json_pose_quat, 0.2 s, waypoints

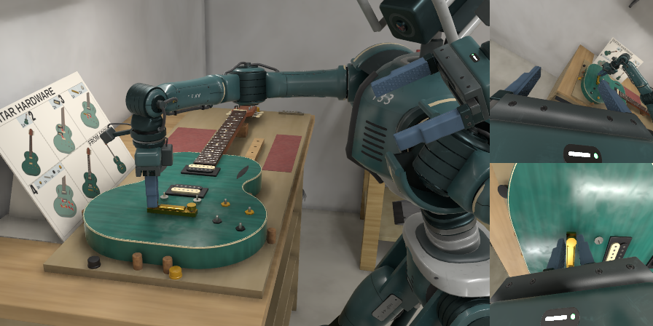R 554 -18 104, 0 0 -100, 8 -100 0, 24. L 180 347 411, 89 -7 -46, 5 -97 24, 110. Base. Camera 357 994 616, 1 -92 -39, -100 -1 1
{"right": {"position": [0.554, -0.018, 0.104], "rotation": [0.000, -0.999, -0.039, -0.001], "gripper": 0.024}, "left": {"position": [0.180, 0.347, 0.411], "rotation": [0.094, 0.850, 0.083, 0.512], "gripper": 0.110}, "base": [0.000, 0.000, 0.000]}

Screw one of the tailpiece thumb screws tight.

{"right": {"rotation": [0.000, -0.962, -0.271, -0.001]}, "left": {"position": [0.180, 0.348, 0.411]}}
